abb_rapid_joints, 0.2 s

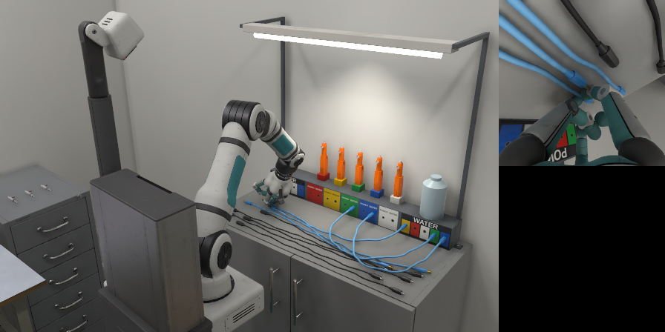R joints -19 36 93 36 45 -89, 616 305 12, 5 45 -89, 9 89 46, 39, tips 0 28 100, 9 -1 143, 16 22 108, -16 22 108, -8 0 143. Torso joints 528. Base. Camera -586 -856 875, 63 67 -39, 72 -70 -3
MoveAbsJ [-19.3,35.8,93.2,35.9,44.7,-89.4], vmax, fine, tool0;
g_MoveTo 38.9;
Set_thumb [0.0,28.1,99.8];
Set_index [8.9,-0.8,143.2];
Set_middle [16.1,21.7,108.3];
Set_ring [-16.2,22.0,108.2];
Set_little [-8.1,0.0,143.5];
Set_torso [528.4];
Set_base [0.0,0.0,0.0];

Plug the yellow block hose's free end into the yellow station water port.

MoveAbsJ [-19.4,35.8,93.3,35.9,44.7,-89.3], vmax, fine, tool0;
Set_thumb [0.0,28.1,99.7];
Set_index [-5.6,1.2,133.7];
Set_middle [16.2,21.7,108.8];
Set_little [5.9,1.5,134.5];
